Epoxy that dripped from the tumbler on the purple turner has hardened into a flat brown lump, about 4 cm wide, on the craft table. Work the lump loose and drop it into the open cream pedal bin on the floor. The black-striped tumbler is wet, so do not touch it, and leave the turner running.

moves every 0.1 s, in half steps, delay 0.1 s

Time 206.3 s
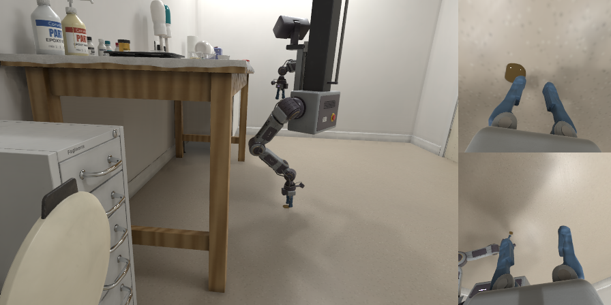C515 R591531744500600500566500575072e615474691 L593674620507600501512500401029e539584611

L500504515500504500500
L499506530500506500500
L500508538500506500500
L498508537500506500500
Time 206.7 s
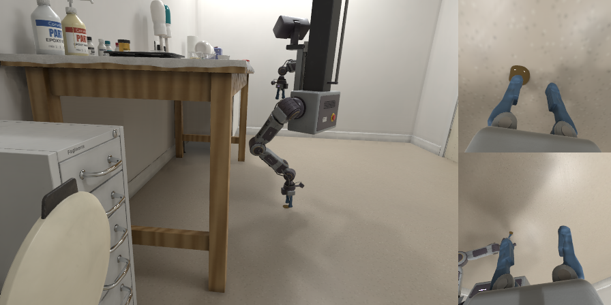C515 R591531744500600500566500575072e615474691 L593675623507600501510500401042e539584613

L498506528500506500500
L499504517
hold
hold
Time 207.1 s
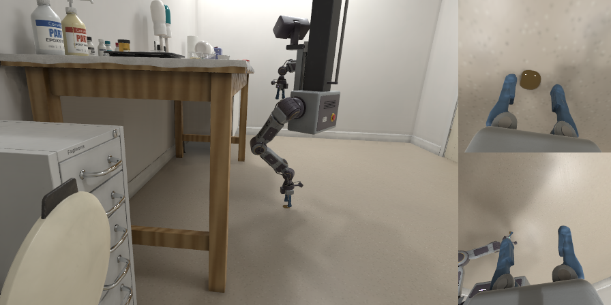C515 R591531744500600500566500575072e615474691 L592676628507600500507500400056e541584616

hold
hold
hold
hold
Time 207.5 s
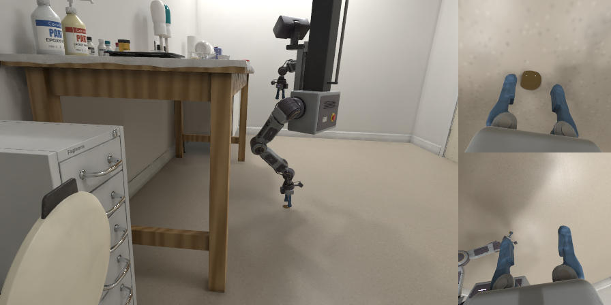C515 R591531744500600500566500575072e615474691 L592676628507600501507500400056e541584616

hold
hold
hold
hold
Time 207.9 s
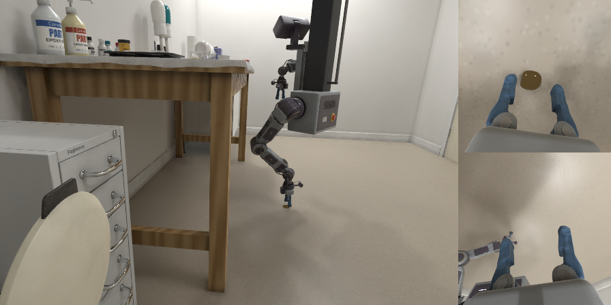C515 R591531744500600500566500575072e615474691 L592676628507600501507500400056e541584616

hold
L498502499500500500488
L498506499
L496512500499500502500
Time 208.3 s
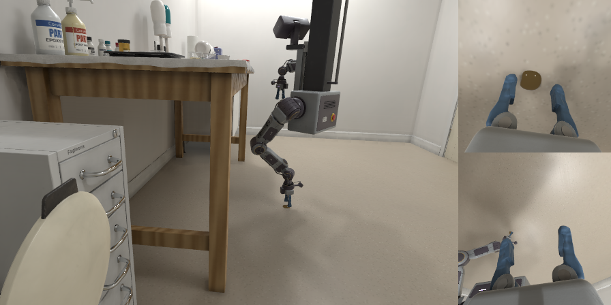C515 R591531744500600500566500575072e615474691 L592676628507600501507500400053e541584616

L494518499
L494518499
L498518499501500503500
L500514500
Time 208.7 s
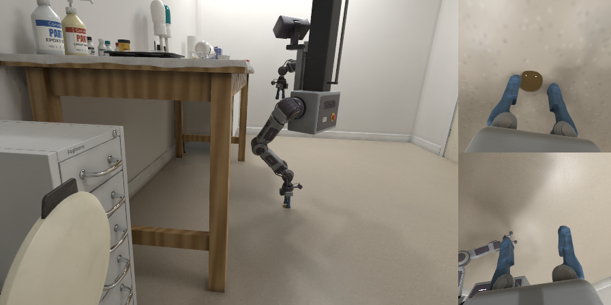C515 R591531744500600500566500575072e615474691 L591679628506600500507500400044e542584616

L500510500
hold
hold
hold
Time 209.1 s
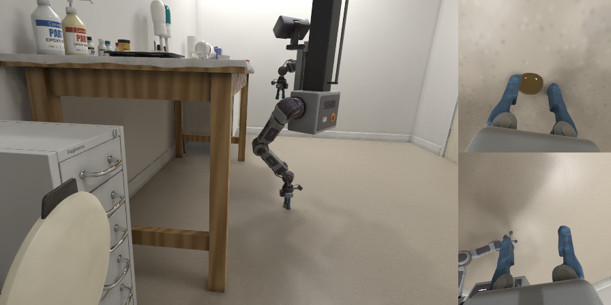C515 R591531744500600500566500575072e615474691 L591680628505600501507500400044e544585616

hold
hold
hold
L500500500500500500491
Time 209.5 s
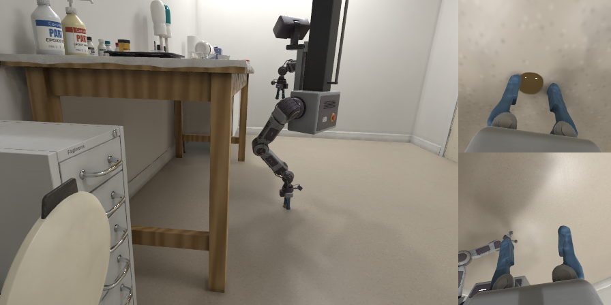C515 R591531744500600500566500575072e615474691 L591680628505600501507500400044e544585616

hold
hold
hold
hold
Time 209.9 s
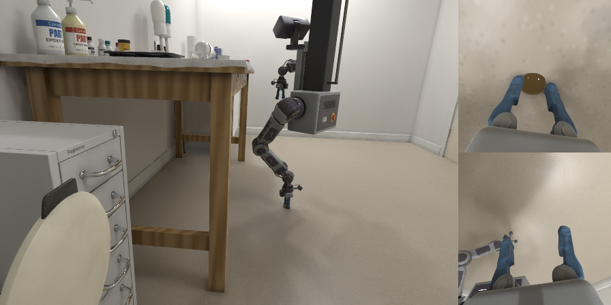C515 R591531744500600500566500575072e615474691 L591680628505600501507500400035e544585616

hold
hold
hold
L500502500
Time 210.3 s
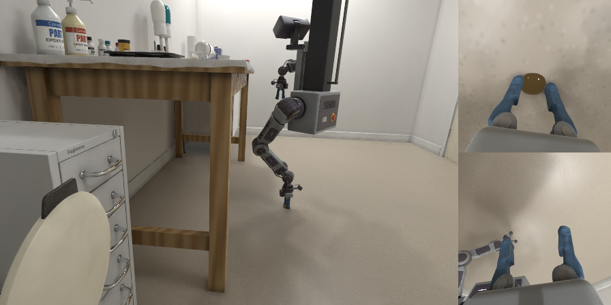C515 R591531744500600500566500575072e615474691 L591680628505600501507500400035e544585616

L500506500
L500510500
L500514500
L500518500
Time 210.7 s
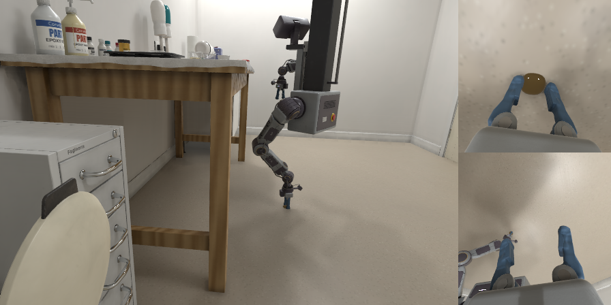C515 R591531744500600500566500575072e615474691 L591680628505600501507500400035e544585616

hold
L500520500
hold
hold
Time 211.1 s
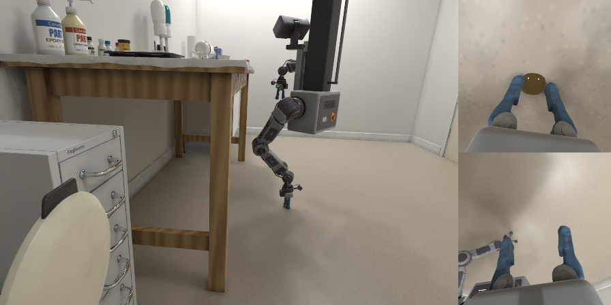C515 R591531744500600500566500575072e615474691 L591680628505600501507500400035e544585616

hold
hold
L500520500500500500490
L500520500500500500490
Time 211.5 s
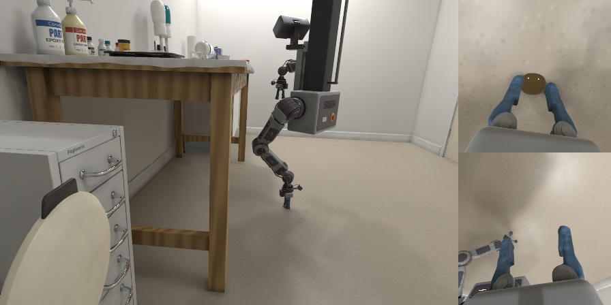C515 R591531744500600500566500575072e615474691 L591680628505600501507500400035e544585616

L500520500500500500490
hold
hold
hold
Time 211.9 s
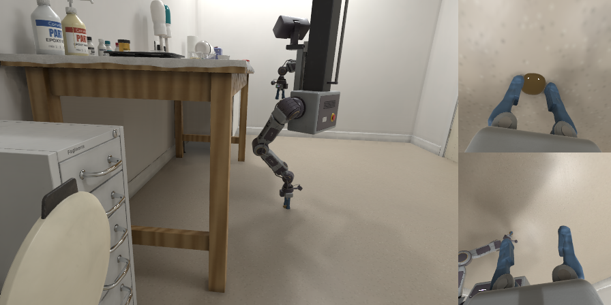C515 R591531744500600500566500575072e615474691 L591680628505600500507500400035e544585616

L500520500500500500496
hold
hold
hold
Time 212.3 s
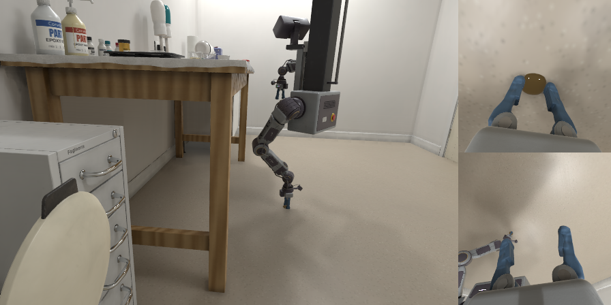C515 R591531744500600500566500575072e615474691 L591680628504600500507500400032e544585616

hold
hold
hold
hold
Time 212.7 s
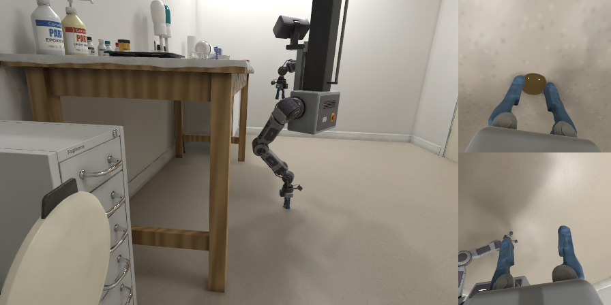C515 R591531744500600500566500575072e615474691 L591680628504600500507500400032e544585616

hold
hold
hold
hold
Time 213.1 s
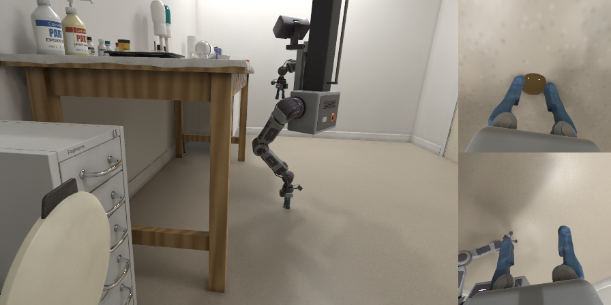C515 R591531744500600500566500575072e615474691 L591680628504600500507500400032e544585616

L500516500
L500514500
L500510500
L500504500
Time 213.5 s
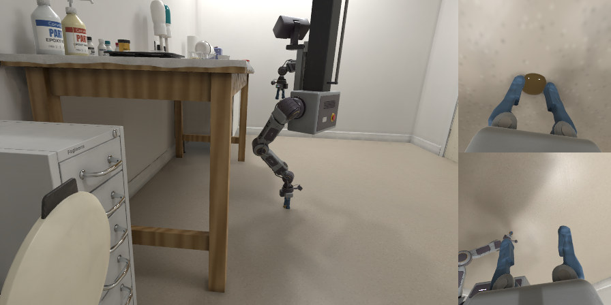C515 R591531744500600500566500575072e615474691 L591680628504600500507500400032e544585616

L500502500
L500500500
L500496500
hold
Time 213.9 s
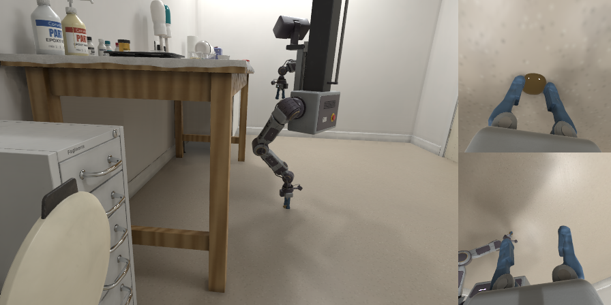C515 R591531744500600500566500575072e615474691 L591680628505600500507500400031e544585616

L501496498
hold
hold
hold
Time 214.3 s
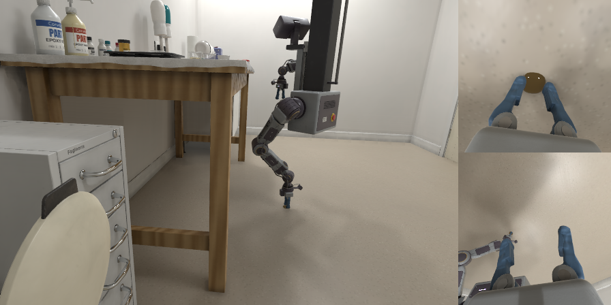C515 R591531744500600500566500575072e615474691 L591679628505600500507500400028e543585616

hold
hold
hold
R500500500 L500500500
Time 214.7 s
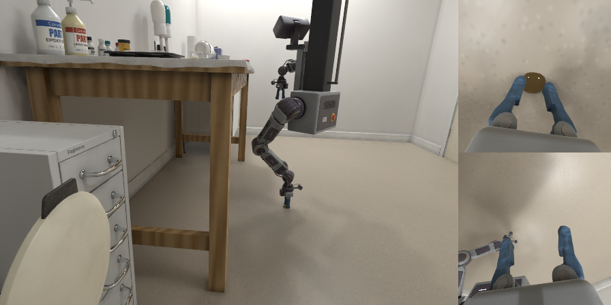C515 R591531744500600500566500575072e615474691 L591679628505600500507500400028e543585616

hold
L499500502
L498500504
L499500506
